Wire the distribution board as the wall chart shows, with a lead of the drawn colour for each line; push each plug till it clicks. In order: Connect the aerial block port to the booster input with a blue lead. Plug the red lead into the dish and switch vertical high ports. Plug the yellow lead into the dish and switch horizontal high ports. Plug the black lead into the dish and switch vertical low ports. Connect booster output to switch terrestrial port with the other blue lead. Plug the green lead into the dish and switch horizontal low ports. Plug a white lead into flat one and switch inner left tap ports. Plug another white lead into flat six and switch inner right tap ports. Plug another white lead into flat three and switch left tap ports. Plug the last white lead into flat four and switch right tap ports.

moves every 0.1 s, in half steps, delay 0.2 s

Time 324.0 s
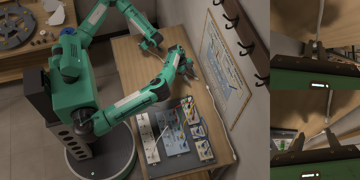C560 R557875482549575456567500575060e502800422 L476876555451575544433500426013e438791581

hold
hold
hold
hold
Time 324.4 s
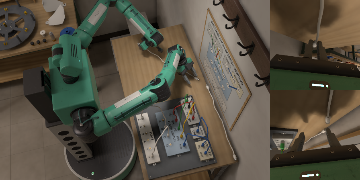C560 R557875481549575456567500575060e503800422 L476876555451575544433499426013e438791581

hold
hold
hold
hold
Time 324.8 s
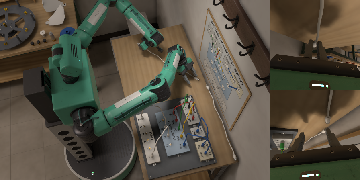C560 R557875481549575456567500575060e503800422 L476876555451575544433499426013e438791581

R498498498
R498498498500500500468
R509504508
R523512520502496500500e492542525
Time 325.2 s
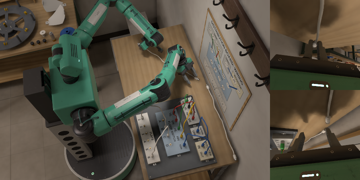C560 R557875481549575456567500575060e503800422 L476876555451575544433499426013e438791581

R532520526e486558532
R534524526500496502500e476554545 L498498498
R523524518500496500500e477544541
R510522510500496498500e486540524
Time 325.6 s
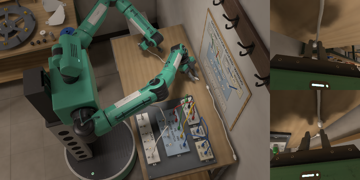C560 R563879486549576457565500576028e501807426 L476876555451575544433500426013e438791581

R504522501e492538513
R500522498e492534509
R498512498
hold
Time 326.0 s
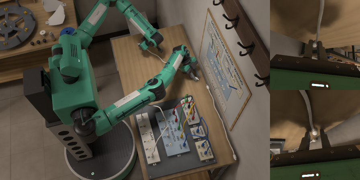C560 R566884489550576458564500577028e498816431 L476876555451575544433500426013e438792581

hold
hold
hold
hold
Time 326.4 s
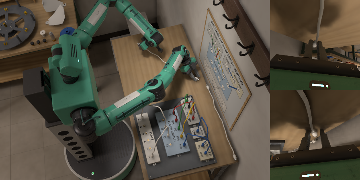C560 R566884489551575458564500577028e498817431 L476876555451575544433500426013e438792581

hold
hold
hold
hold
